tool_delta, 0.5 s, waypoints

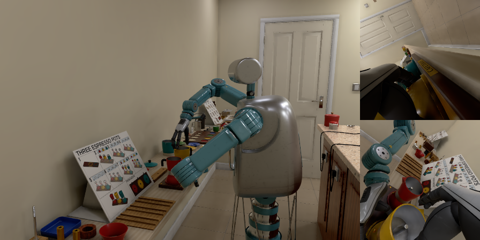R 10 373 1523, 0 100 1, -57 0 -82, 96, tips 15 -9 124, 24 103 125, 6 103 125. L 14 507 1516, -76 34 55, -59 0 -81, 76, tips 15 -3 124, 23 -96 127, 5 -92 125. Base. Camera 551, 0 16 99, 100 0 0

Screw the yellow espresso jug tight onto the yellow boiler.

R501500500501501569499t500500500i501499500m500500500 L501499501500500501485t500459494i499516502m501522497 B500500500
